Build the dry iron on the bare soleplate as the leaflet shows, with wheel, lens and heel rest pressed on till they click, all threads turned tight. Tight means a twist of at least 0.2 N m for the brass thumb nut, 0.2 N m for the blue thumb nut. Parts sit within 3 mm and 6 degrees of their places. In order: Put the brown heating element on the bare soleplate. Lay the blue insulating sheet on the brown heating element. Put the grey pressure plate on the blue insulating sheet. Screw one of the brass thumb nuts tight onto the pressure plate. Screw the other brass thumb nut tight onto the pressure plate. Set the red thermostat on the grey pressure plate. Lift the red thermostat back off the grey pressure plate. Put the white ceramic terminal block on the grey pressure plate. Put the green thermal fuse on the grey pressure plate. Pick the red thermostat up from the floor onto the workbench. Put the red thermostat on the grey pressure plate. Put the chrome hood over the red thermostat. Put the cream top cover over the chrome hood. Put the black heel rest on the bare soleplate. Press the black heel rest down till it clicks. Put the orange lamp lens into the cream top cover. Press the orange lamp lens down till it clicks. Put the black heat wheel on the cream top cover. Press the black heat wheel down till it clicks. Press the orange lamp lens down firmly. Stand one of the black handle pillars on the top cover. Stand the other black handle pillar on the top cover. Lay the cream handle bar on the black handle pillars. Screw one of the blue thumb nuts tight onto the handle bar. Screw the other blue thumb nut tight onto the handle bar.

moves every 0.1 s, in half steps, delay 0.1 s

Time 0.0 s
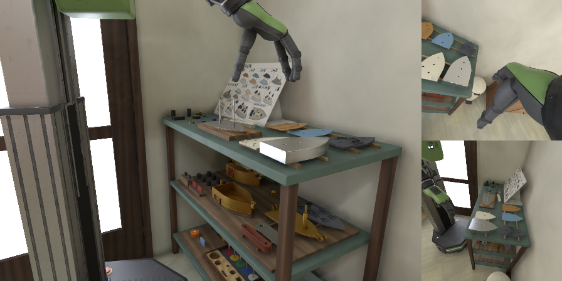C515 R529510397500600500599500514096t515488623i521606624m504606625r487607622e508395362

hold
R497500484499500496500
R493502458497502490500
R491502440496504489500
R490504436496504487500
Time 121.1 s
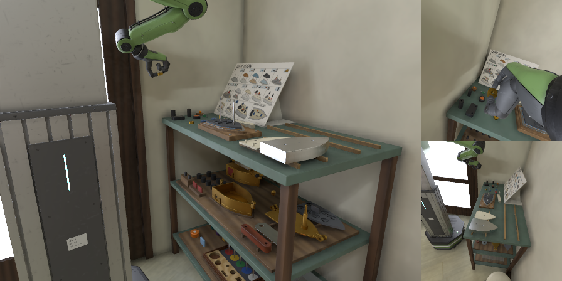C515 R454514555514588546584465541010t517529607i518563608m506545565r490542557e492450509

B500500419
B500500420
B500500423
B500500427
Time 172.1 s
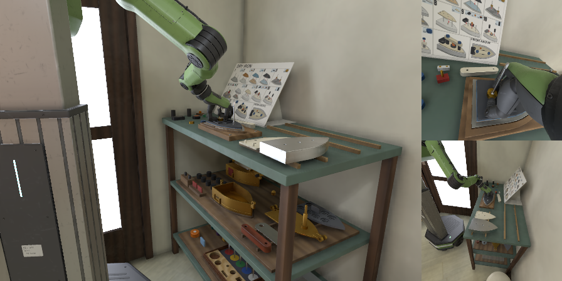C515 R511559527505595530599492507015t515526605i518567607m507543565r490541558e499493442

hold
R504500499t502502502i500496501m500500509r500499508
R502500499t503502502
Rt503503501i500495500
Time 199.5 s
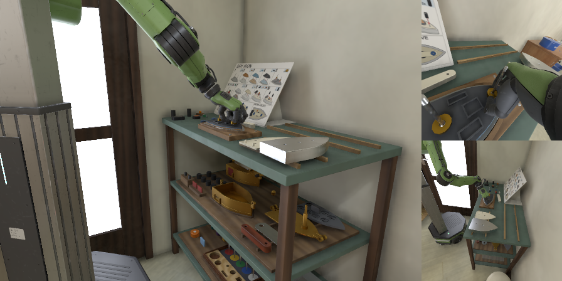C515 R523558505518595523581499441010t518529607i518563609m506545565r490542558e478496442

R499498503496610499500t500497499i500503499
R499498503493590498500t499495499i499505499
R499498503493562498500t500494499i499505499
R499498498497514499500t500498500
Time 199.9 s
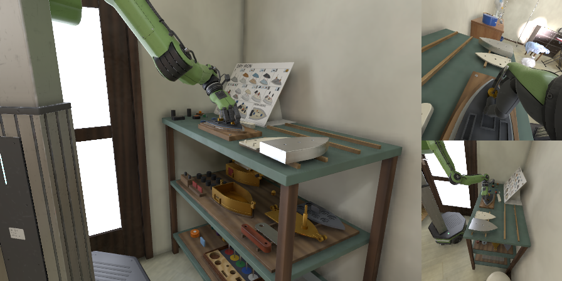C515 R523558505529596503523496403016t517525606i518567608m506545565r490542558e474501464

R501498496504464501500m500499503r500499502
R504500492507424502500t500502501m500499505r500499505
R503500495505398503500m500500506r500499506
R502500499500388500500m500500505r500499505
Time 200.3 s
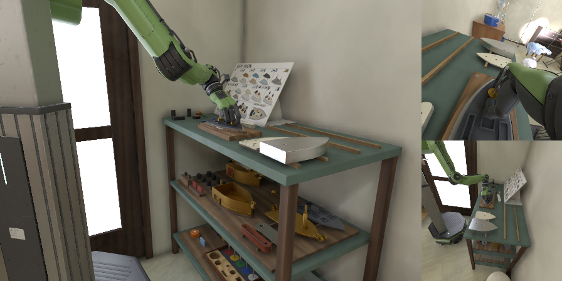C515 R524558505526596514553498415017t517524606i517569607m506544569r490541561e476499447

R501500502499386496500m500500504
R501500502499386496500
R501500502499388496500r500500501
R501500502500392500500
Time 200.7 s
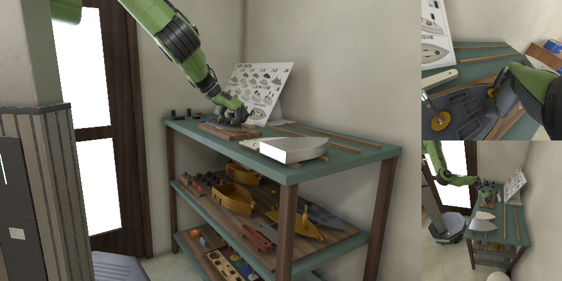C515 R524558505509596528598496483016t517525607i517569607m506544574r490540565e486481427

R503502501501396504500t500502500i500498501m500500501r500500501
R503502503501412504500t500505500i500495501
R503500503500434500500
R503498501500478500500i500496500
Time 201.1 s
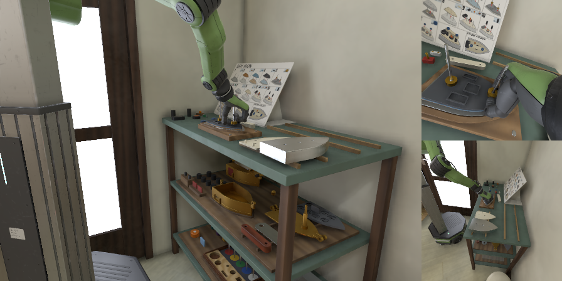C515 R523558506489596527589497545013t517527607i517567608m506544574r490540566e495466425

R500498500500526500500t500498499i500499499
R499498498500568500500t500501498i501496498m500500498r500500499
R497498499502592499500t500505497i501494496m500500497r500500497
R497500499502604499500t501507498i501493497m500500497
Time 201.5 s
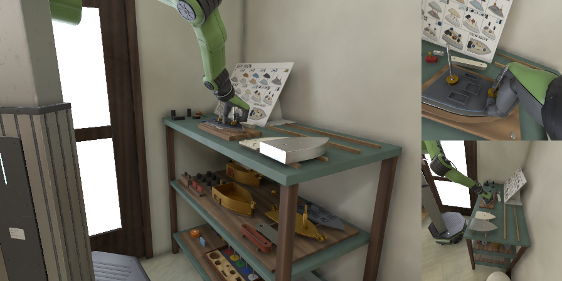C515 R523558506493596528594497535011t517527606i518564608m506544574r490540566e494468425

R498500501500608500500t501508498i501492497m500500497r500500497
R498500501499612504500t501508497m500500497r500500497
R499500503502614506500m500500497
R499500503501614504500m500500497r500500497
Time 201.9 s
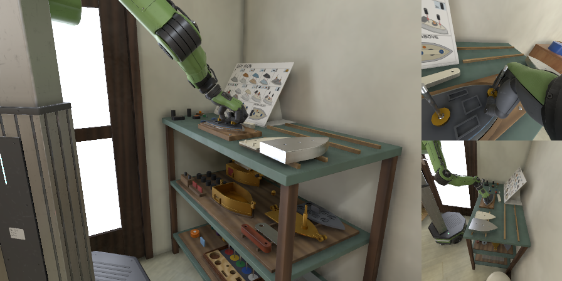C515 R523558505517595525586498448010t517529607i518564608m506544569r490540561e478495439

R501500502498612501500m500500497
R499500503493598498500t500503498i500496498m500500499r500500499
R501500502491576497500t500499500i500500499m500500502r500500502
R500500500496534499500t500498500i500501500r500500502
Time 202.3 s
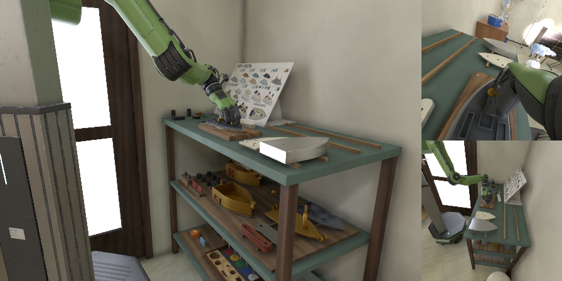C515 R523558505529596504527496404010t517529606i518564608m507544567r490540559e474501463

R501500497502484499500t500496501i500503500
R503498495507438502500t500496500i500503500
R505498494507406502500t500498500
R503500497503392501500m500500502r500500502
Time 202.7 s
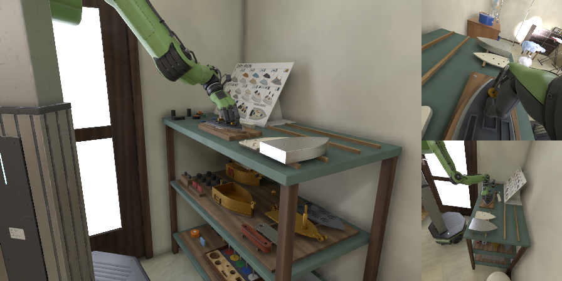C515 R524558505526596512546498411016t517525607i517567608m506544569r490540561e476500450

R502500499499386498500m500500504r500500504
R503502501499386496500
R503502501501386496500
R503500501501390497500m500500501r500500501
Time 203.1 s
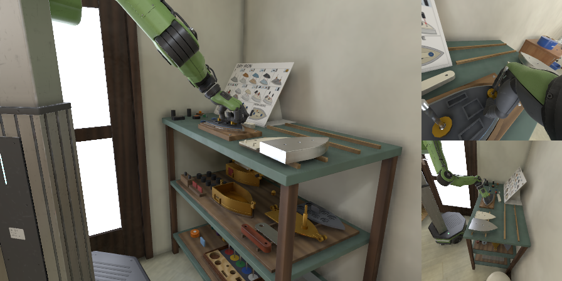C515 R524558505511596527597496474016t517525607i517568608m506544573r490540565e485483428

R501500502501394502500m500500501r500500501
R501500504499404503500t500505500i500495500m500500501r500500501
R503500503500424500500
R504500501502460499500t500505500
